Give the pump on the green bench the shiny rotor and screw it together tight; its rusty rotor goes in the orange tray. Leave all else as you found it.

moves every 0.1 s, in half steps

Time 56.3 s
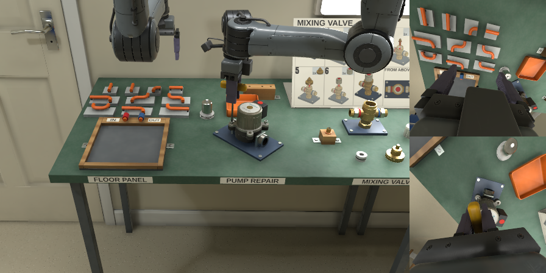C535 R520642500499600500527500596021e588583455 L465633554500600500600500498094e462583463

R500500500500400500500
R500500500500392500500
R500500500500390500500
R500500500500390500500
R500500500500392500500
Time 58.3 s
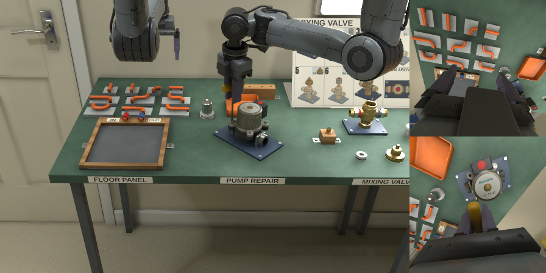C535 R520642500500600500567500426021e586583444 L465633554500600500600500498094e462583463

R500500500502392501500
R500500500500392500500
R499500502501392498500
R500500500500392500500
R500500500500392500500e485500503
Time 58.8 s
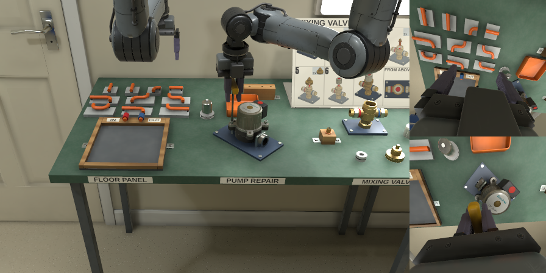C535 R520642500500600500598500520021e580583445 L465633554500600500600500498094e462583463

R500500500500390500500e499500502
R500500500500394500500e502500501
R500500500500410500500e501500498
R500498500500432500500
R500494500e499500493
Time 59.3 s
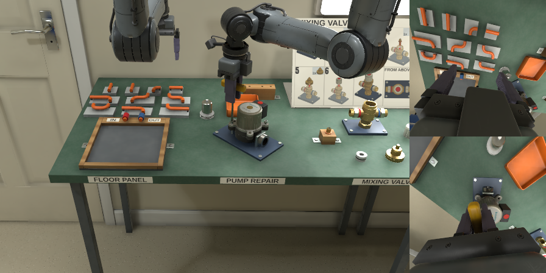C535 R520641500499600500553500585021e579583445 L465633554500600500600500498094e462583463

R500488500500504500500e499500486
R500490500500540500500
R500498500500566500500
R500500500500590500500
R502500501502608501500
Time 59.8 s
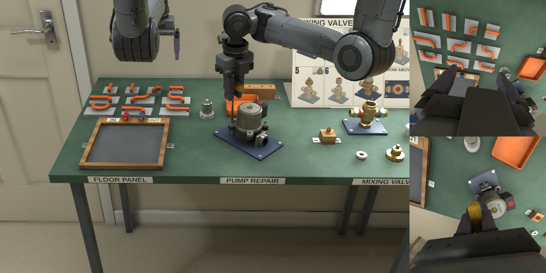C535 R520640500500600500590500543021e582583443 L465633554500600500600500498094e462583463

R500500500502614501500
R500500500500614500500
R500500500500614500500
R500500500500616500500
R500500500500616500500
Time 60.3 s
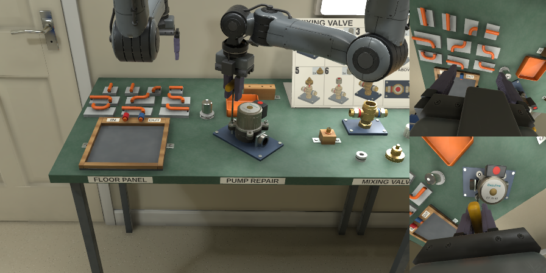C535 R520640500500600500579500439021e588583443 L465633554500600500600500498094e462583463

R500498500500614500500
R500500500500614500500
R500500500500616500500
R500500500500616500500
R500500500500614500500
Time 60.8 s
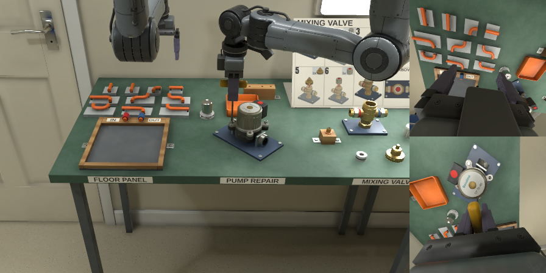C535 R520640500500600500481500402021e592583444 L465633554500600500600500498094e462583463

R500500500500614500500
R500498500500616500500
R500498500500616500500
R500500500500614500500
R500500500500614500500
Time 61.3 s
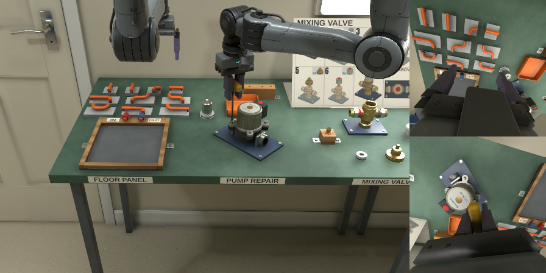C535 R520640500500600500404500472021e593583448 L465633554500600500600500498094e462583463

R500500500500616500500
R500500500500616500500
R500500500500616500500
R498500499500616500500
R498500499500614500500
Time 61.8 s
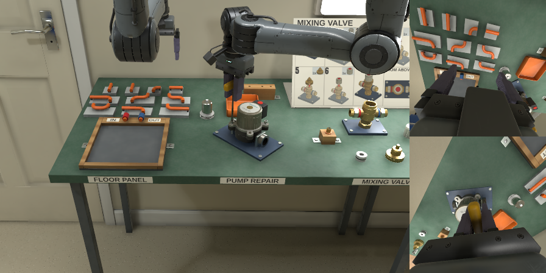C535 R520640500499600500432500574021e591583453 L465633554500600500600500498094e462583463

R500500500500614500500
R500500500500614500500
R500500500498616499500e493498517
R499500502498612499500e497500505
R500500500500596500500
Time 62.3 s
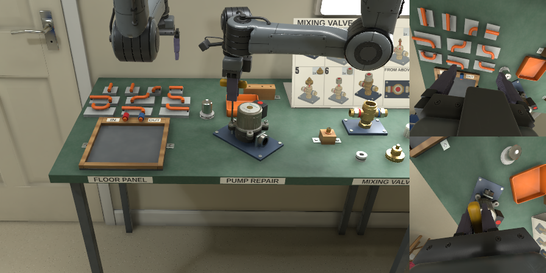C535 R520640500500600500532500595021e589583458 L465633554500600500600500498094e462583463

R500500500502574501500e501500498
R500498500500542500500
hold
hold
hold
R502502501
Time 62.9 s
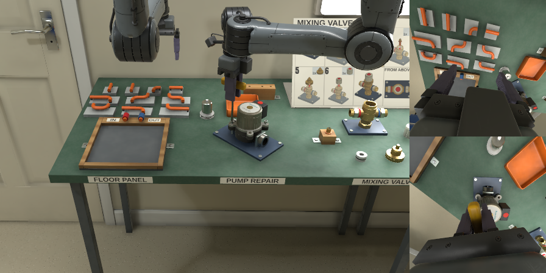C535 R520640500500600500555500583021e589583458 L465633554500600500600500498094e462583463

R501506503
R499508502
R498508499
R500506500
hold
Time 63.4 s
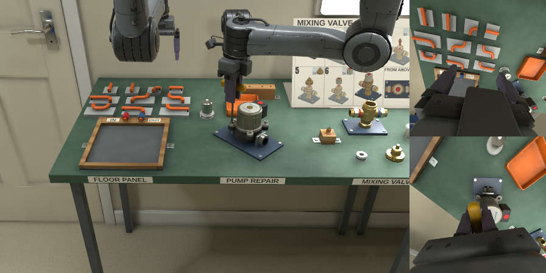C535 R520641500500600500555500583021e588583456 L465633554500600500600500498094e462583463

hold
R500500500502472501500
R501500498502438501500
R501500498500414500500
R500500500500398500500
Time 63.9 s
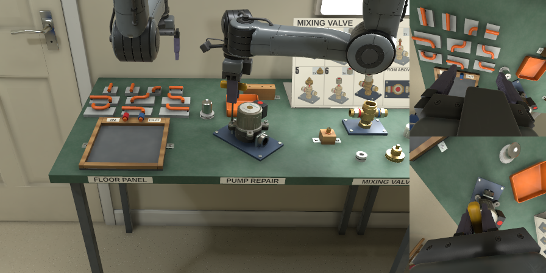C535 R520641500499600500518500598021e589583453 L465633554500600500600500498094e462583463

R500500500500390500500
R500500500501390498500
R500500500501390498500
R502500501500390500500
R502500501500392500500
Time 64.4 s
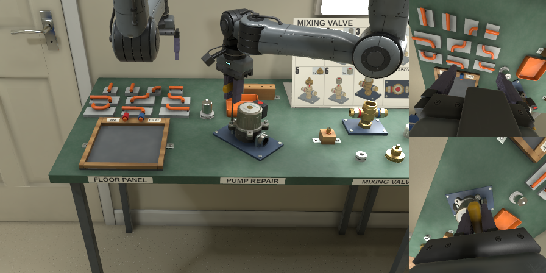C535 R520641500499600500424500564021e592583448 L465633554500600500600500498094e462583463

R502500501500390500500
R500500500501390498500
R500500500501392498500
R502500501500390500500
R502500501500390500500
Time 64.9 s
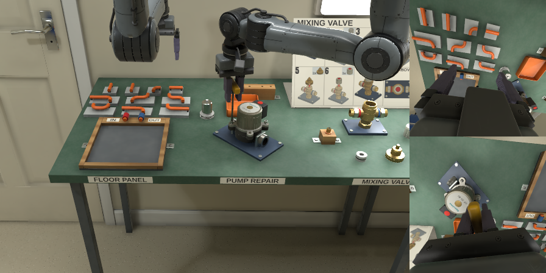C535 R520641500500600499406500466021e592583445 L465633554500600500600500498094e462583463

R499500502500390500500
R499500502500390500500
R500500500502390501500
R500500500502390501500
R499500502500390500500
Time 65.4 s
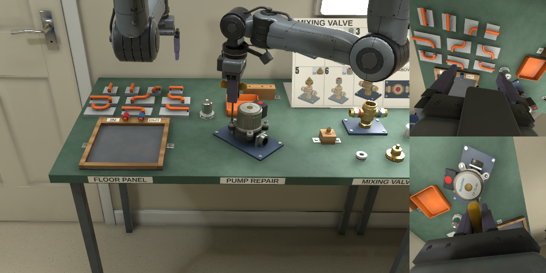C535 R520641500500600500483500401021e589583443 L465633554500600500600500498094e462583463

R499500502501390498500
R500500500502390501500
R500500500502390501500
R500500500500392500500
R499500502501390498500
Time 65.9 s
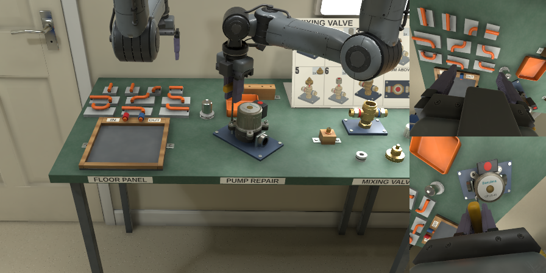C535 R520641500500600500577500436021e584583444 L465633554500600500600500498094e462583463

R500500500501390498500
R500500500500390500500
R500500500500390500500e485500506
R500500500500390500500e495500502
R500500500500392500500e499500502
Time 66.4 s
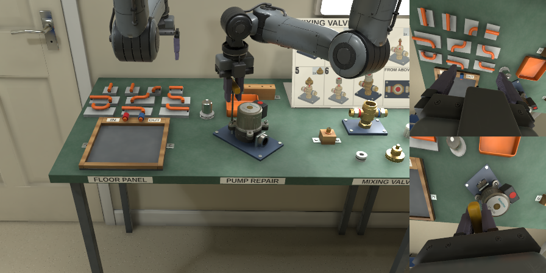C535 R520641500500600501593500536021e580583445 L465633554500600500600500498094e462583463

R500500500500390500500e498500499
R500500500500390500500e498500499
R500500500500394500500e496500500
R500500500500408500500
R500500500500430500500e491500500
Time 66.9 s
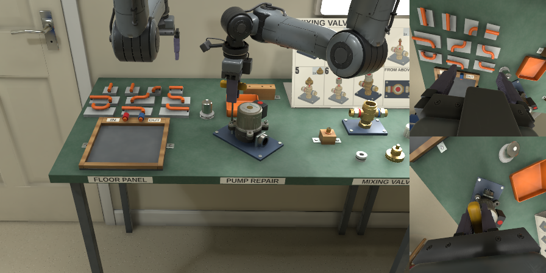C535 R520641500499600500522500598021e578583445 L465633554500600500600500498094e462583463

R500494500500468500500
R502488501500506500500
R500492500500538500500
R500498500500564500500
R502500501500588500500
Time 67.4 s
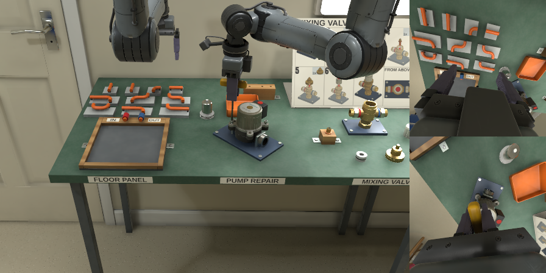C535 R520640500499600500534500594021e578583443 L465633554500600500600500498094e462583463

R500500500500604500500
R498500499502608501500
R500498500502610501500
R502498501500612500500
R500500500500612500500
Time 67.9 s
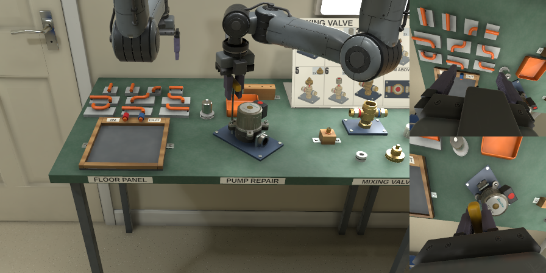C535 R520640500500600500598500520021e585583443 L465633554500600500600500498094e462583463

R498500499500610500500
R500500500500610500500
R500500500500610500500
R500500500500610500500
R502500501500612500500
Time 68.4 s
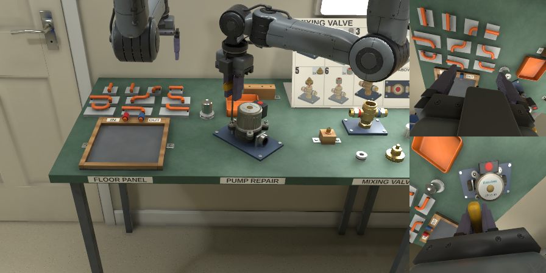C535 R520640500500600500565500424021e590583443 L465633554500600500600500498094e462583463

R500500500500612500500
R500500500500610500500
R500500500500610500500
R500500500500612500500
R500498500500610500500
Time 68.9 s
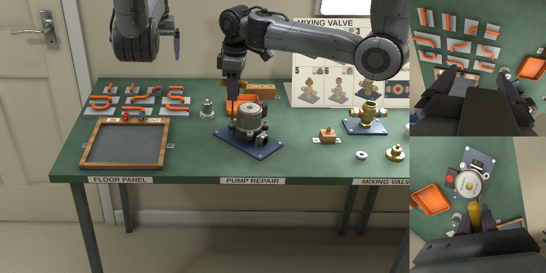C535 R520640500500600500465500406021e592583446 L465633554500600500600500498094e462583463

R500498500500610500500
R500500500500612500500
R500500500500612500500
R500500500500610500500
R500500500500610500500e493500526
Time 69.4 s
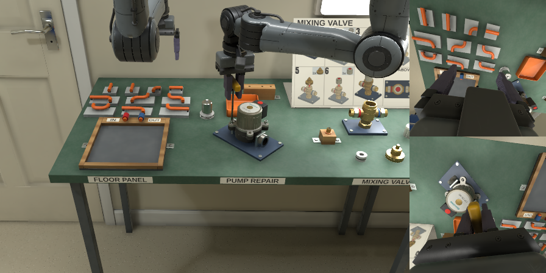C535 R520640500500600500401500485021e593583450 L465633554500600500600500498094e462583463

R500500500500610500500
R500500500498610499500
R500500500498612499500
R497500501500612500500
R500500500500610500500
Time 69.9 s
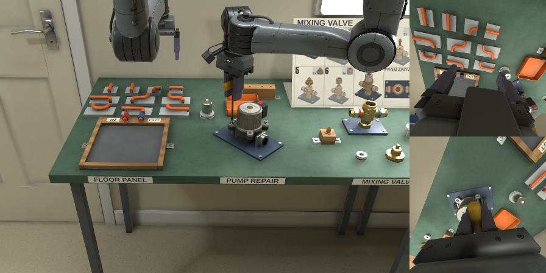C535 R520640500499600500438500579021e590583456 L465633554500600500600500498094e462583463

R500500500500612500500e499500511
R500500500500612500500e501500503
R501500498500612500500e501500503
R500498500500610500500e502500501
R499500502500612500500e502500501
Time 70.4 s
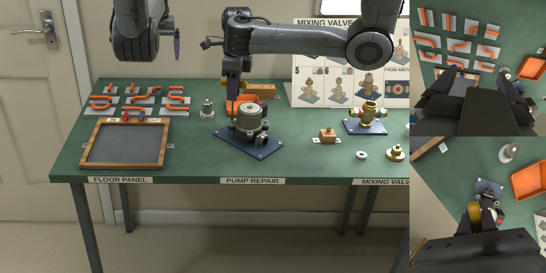C535 R520640500499600500538500592021e590583458 L465633554500600500600500498094e462583463

R500500500500610500500e498500504
R500500500500592500500
R500500500500570500500e500500504
R499500502500540500500
hold
